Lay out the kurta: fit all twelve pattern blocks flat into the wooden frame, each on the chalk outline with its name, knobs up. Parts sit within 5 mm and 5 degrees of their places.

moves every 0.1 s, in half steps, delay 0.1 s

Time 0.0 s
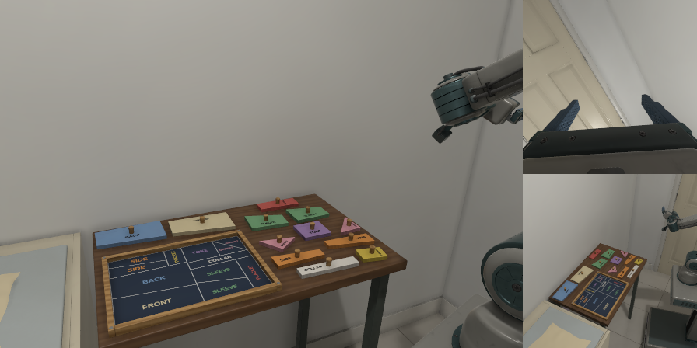C521 R625531451572507569439459568110e616487339

hold
B501500503
B502500510
B504500522
B506500534
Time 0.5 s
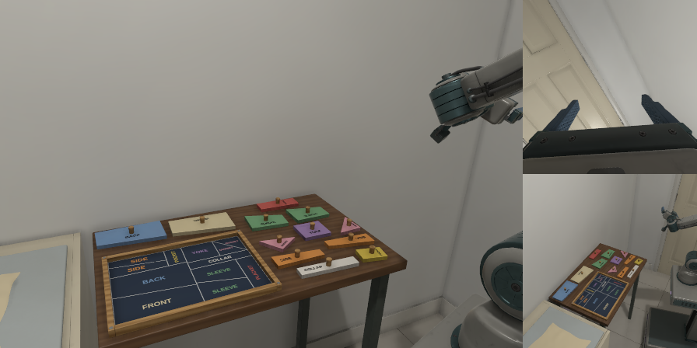C521 R623531451571507570438459567110e616487339

R498500501 B509500545
B511501553
B513501561
B514501568
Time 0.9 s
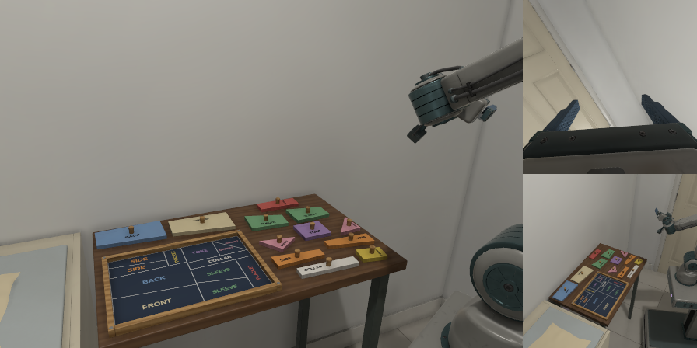C521 R607531455561507579429459558110e615487343

B515501574
R498500501 B516501579
B516501582
B517501584
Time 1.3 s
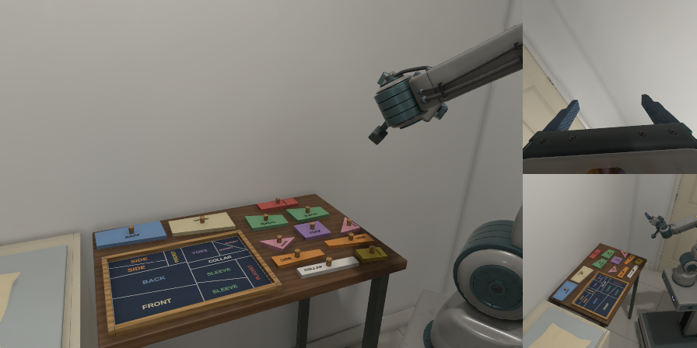C521 R580531457542507590419459541110e612487349

B517502585
B517502584
B516502580
B515501574
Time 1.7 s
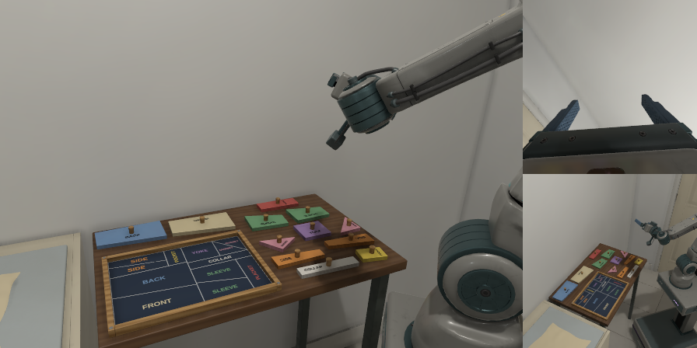C521 R547531451517507598410459518110e607487356

B514501569
B513501563
R502500499 B511501555
B509501545
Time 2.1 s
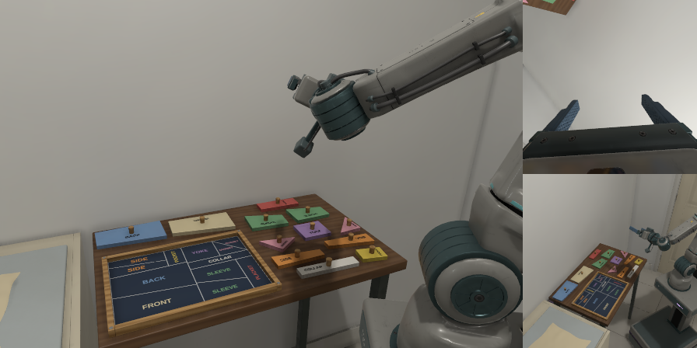C521 R526531442498507600409459501110e602487360

B507501535
B505501525
R501500502 B503501513
hold
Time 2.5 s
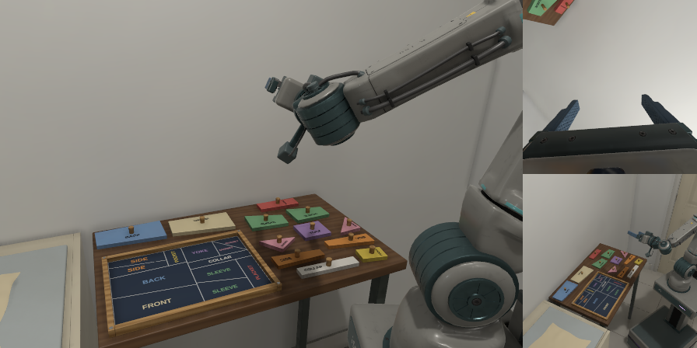C521 R518531437490507599409459494110e600487361

hold
hold
hold
hold
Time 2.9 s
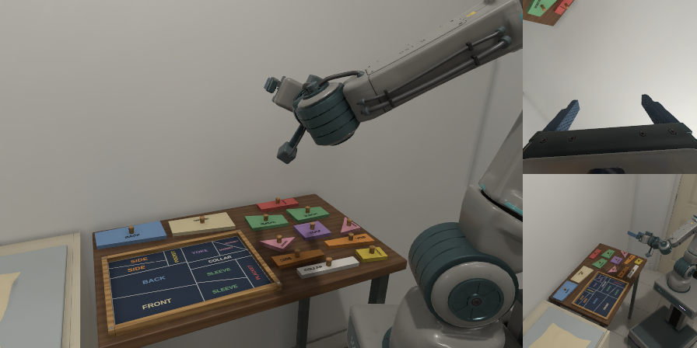C521 R518531437490507599409459494110e600487361

B500500500
R499500503499502503500
R496502506496504506500
R492502512492508512500
R488504518490512519500
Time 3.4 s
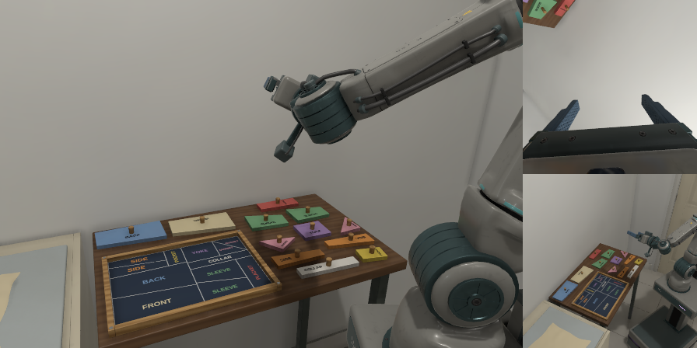C521 R517531439493510599411455498110e598486361

R486506523488516524500
R481508527488520529500e444486499
R478510531486524534500e434486501
R472516533483528539500e427488506
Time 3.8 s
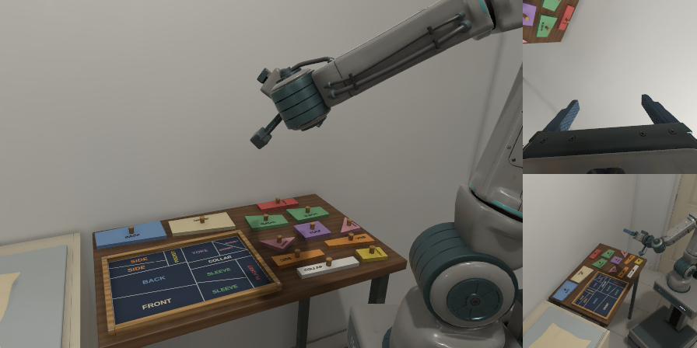C521 R514533444504518598422439515110e586484362

R467522537484530545500e420490511
R464528540485534549500
R461532542487538553500
R456540546486542555500
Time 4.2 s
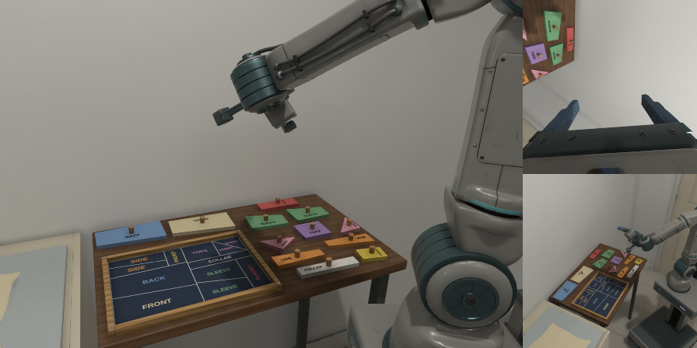C521 R506538452519533592454420538110e568482365

R451548550487546559500
R447556551490550560500
R443562551492552561500
R442568554495554562500e401534553
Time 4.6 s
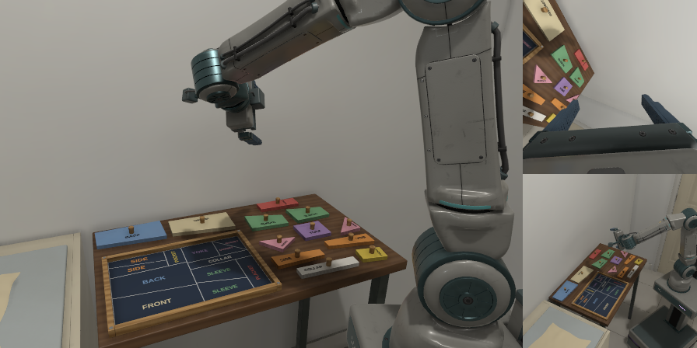C521 R495549462532551580508415552110e546486373

R440574554497556562500e408542561
R441582556498556559500
R438586555498556559500
R441590556499558556500
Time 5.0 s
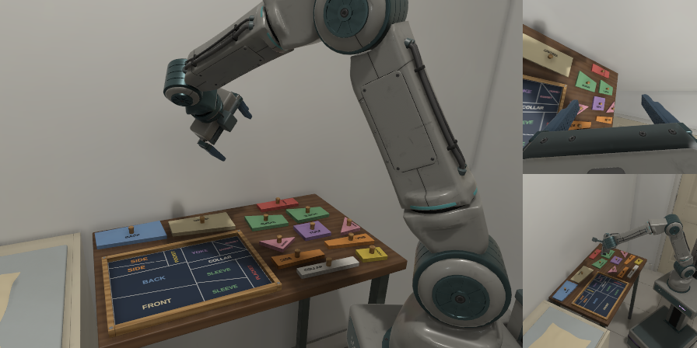C521 R483566474536568564562431538110e527496385

R444590555500558554500
R446592554501556551500
R449590551501554549500
R455586548501552545500
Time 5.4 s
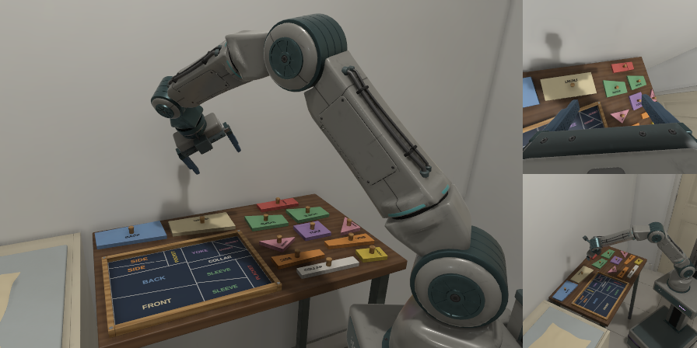C521 R471585485533581549592460505110e513511399

R458582545499548539500
R462576539500544537500
R469570534500540532500
R473562530499536529500
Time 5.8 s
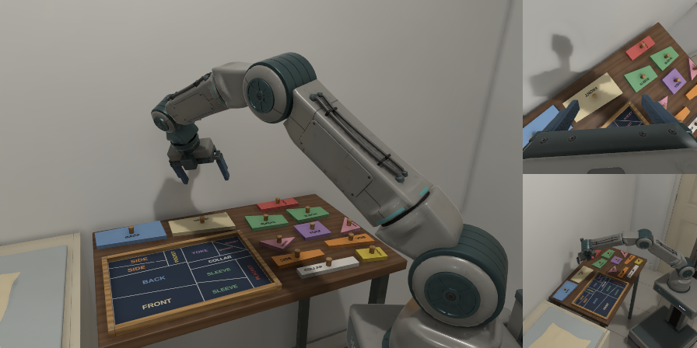C521 R463601493525588539595485473110e507524409

R478554526499530524500
R482546520499524520500
R486534514500520515500
R489524511498514512500
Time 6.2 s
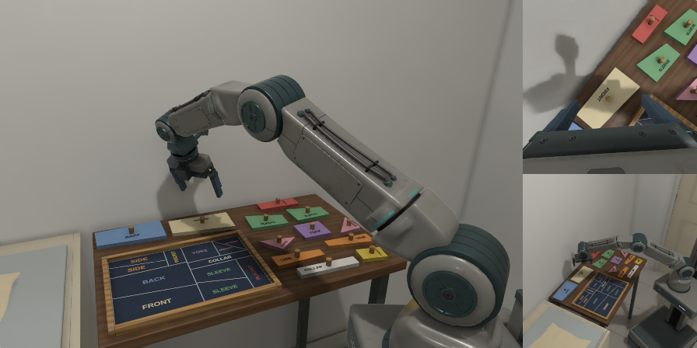C521 R459611497519592534589498455110e505533415

R494512507
R499506503499502503500
hold
hold
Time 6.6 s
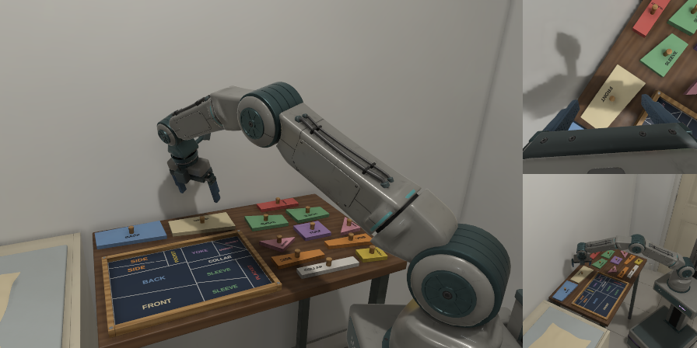C521 R458613498518593533587500452110e505535417

R503524501499500498460
R506550500499500498460
R507568501499502498460
R507562501500502500466
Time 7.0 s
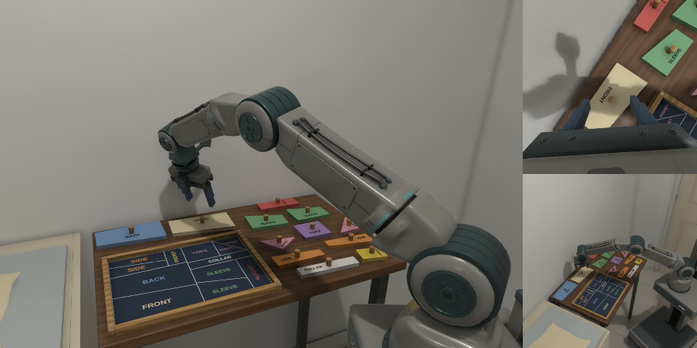C521 R459620499519593532587499451070e504537417

R504540500500500500500
hold
hold
hold
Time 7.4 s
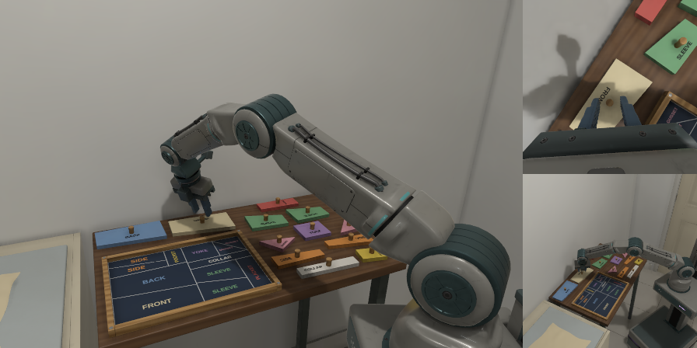C521 R460627499519593532587499451035e503540418

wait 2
R501510502
R501522502
R501528502
R500524500
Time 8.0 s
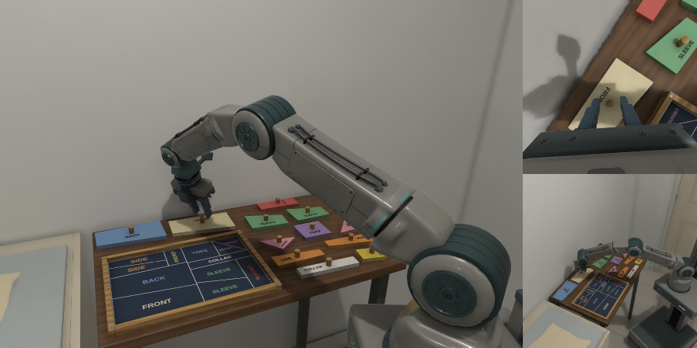C521 R460629499519593532587499451035e502542419

R500516500
R500510500
hold
hold
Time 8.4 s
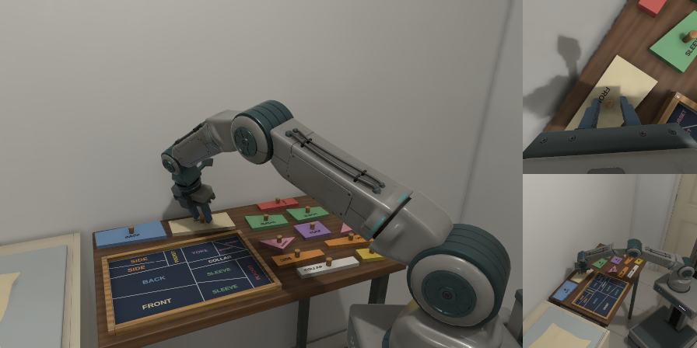C521 R460633499519593532587499451035e502543419

R500500500500500500464
hold
hold
hold
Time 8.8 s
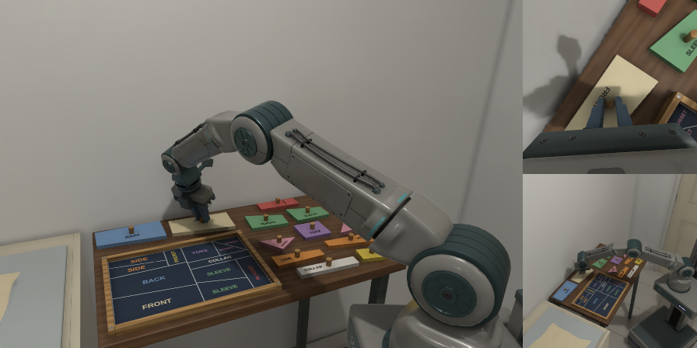C521 R460633499519593532587499451014e502543419

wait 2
R500484500
R499466498
R498446494500494500500
R497438486500486500500
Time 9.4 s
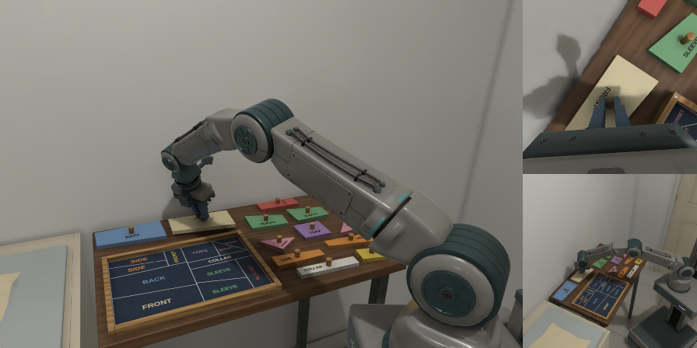C521 R460630499519593532587499451014e502542419

R493442473500468500500
R490454454500450500500
R488474438500432500500
R483490427501422497500
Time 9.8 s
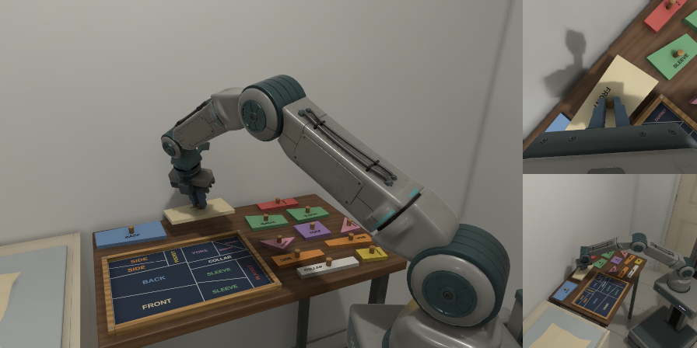C521 R458618492509593536597499477014e508524411

R482500423499416498500
R480500419500416500500
R485498420500416500500
R484498418500416500500
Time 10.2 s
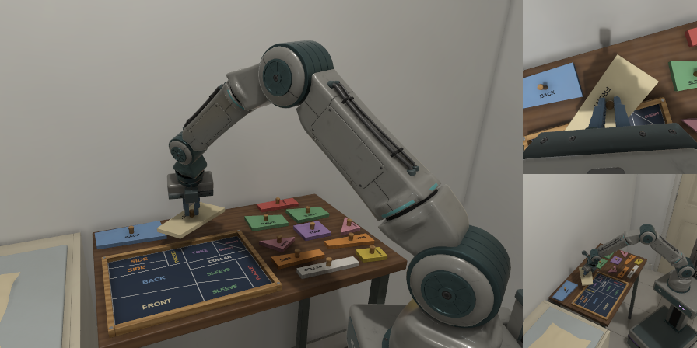C521 R455618476487593535593499536014e518512408

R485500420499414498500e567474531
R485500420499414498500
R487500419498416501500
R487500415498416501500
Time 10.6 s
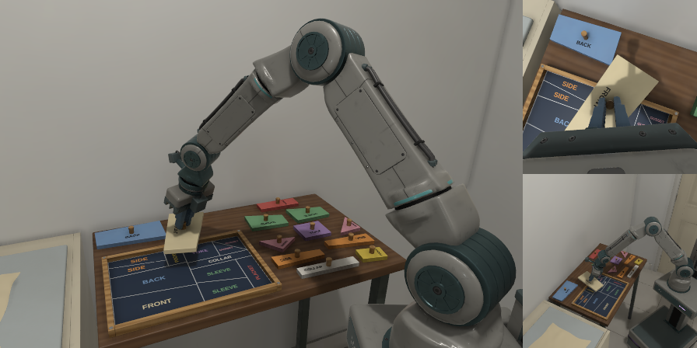C521 R452618459470593521555499584014e531508414

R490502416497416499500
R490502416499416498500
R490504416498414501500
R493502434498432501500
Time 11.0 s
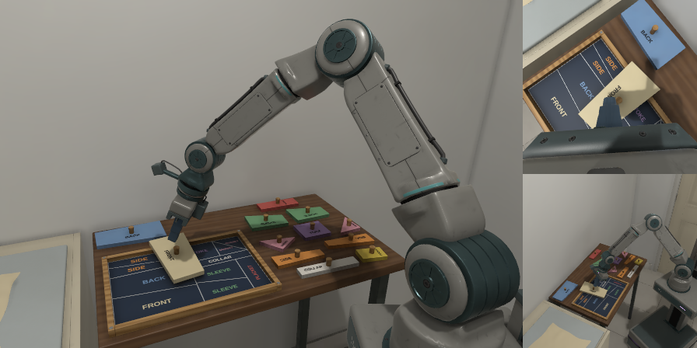C521 R450618443463593503505499600000e539510422

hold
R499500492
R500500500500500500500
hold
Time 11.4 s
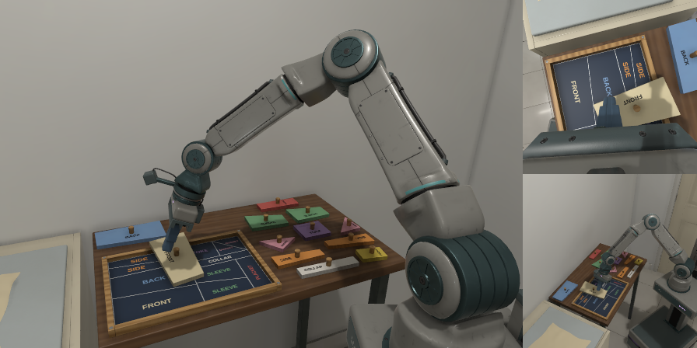C521 R449618434464593491475500597000e542514427

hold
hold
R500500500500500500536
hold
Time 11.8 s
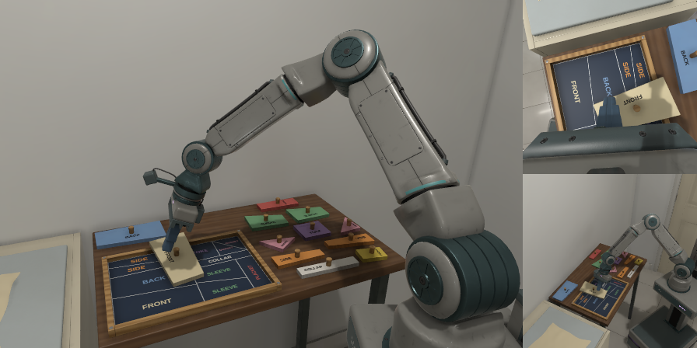C521 R449618435464593491475500597000e542514428

hold
hold
R500500500500502500500
R501500502500506500500
